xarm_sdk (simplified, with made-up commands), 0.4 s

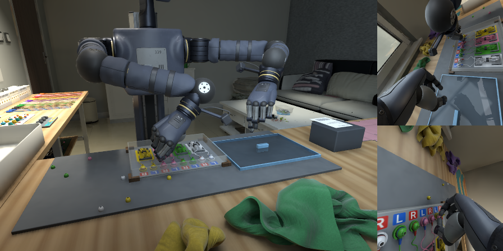R 528 -49 40, -32 -33 -89, 72 -69 0, 0, tips 18 35 106, 19 55 108, 7 45 64, -10 43 56, -22 42 51. L 528 238 103, 0 0 -100, -64 77 0, 7, tips 15 -31 125, 16 -63 126, 6 -43 74, -10 -40 66, -21 -39 59. Base. Camera 1110 -147 324, -91 28 -30, 29 96 -2
right.set_servo_cartesian([527.9, -49.2, 40.4, 179.7, 27.4, 45.8])
right.set_gripper_position(0)
right.move_thumb(17.6, 35.0, 106.0)
right.move_index(18.9, 54.8, 108.1)
right.move_middle(6.6, 44.6, 63.9)
right.move_ring(-10.0, 42.8, 56.4)
right.move_little(-21.7, 41.5, 51.3)
left.set_servo_cartesian([528.4, 238.2, 103.4, -179.9, -0.3, -140.1])
left.set_gripper_position(62)
left.move_thumb(15.0, -31.1, 124.6)
left.move_index(15.7, -63.1, 125.6)
left.move_middle(6.2, -43.3, 74.0)
left.move_ring(-9.8, -40.4, 66.0)
left.move_little(-21.4, -39.0, 59.3)
base.move(0.0, 0.0, 0.0)

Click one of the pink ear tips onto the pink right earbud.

right.set_servo_cartesian([526.7, -48.9, 37.0, 179.9, 27.9, 45.4])
right.set_gripper_position(1)
right.move_thumb(17.8, 38.5, 104.2)
right.move_index(19.0, 51.8, 106.1)
right.move_middle(6.6, 44.6, 64.0)
right.move_ring(-10.0, 42.8, 57.2)
right.move_little(-21.6, 41.5, 52.1)
left.set_servo_cartesian([528.6, 237.6, 103.2, -179.9, -0.3, -140.1])
left.move_thumb(14.4, -30.6, 124.6)
left.move_index(15.6, -62.3, 125.6)
left.move_middle(6.6, -42.8, 73.3)
left.move_ring(-9.8, -40.5, 66.2)
left.move_little(-20.8, -39.0, 58.6)
base.move(0.1, 0.0, 0.0)
